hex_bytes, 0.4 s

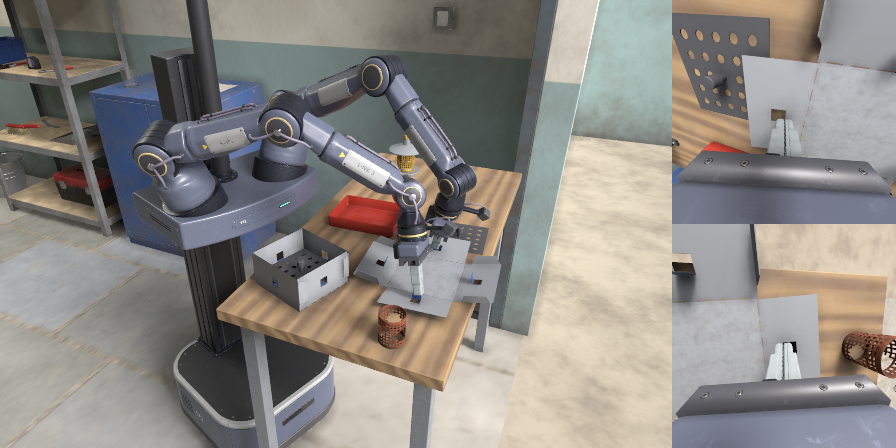R 171 708 939, 10 95 -30, -37 -24 -90, 1. L 247 709 1139, -10 95 31, -36 26 -90, 1. Base. Camera 742, -1 49 87, 100 3 0

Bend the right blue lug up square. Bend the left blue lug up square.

7F97EB8007F17F680CD237FD80E7FF8107E7810D25800800800
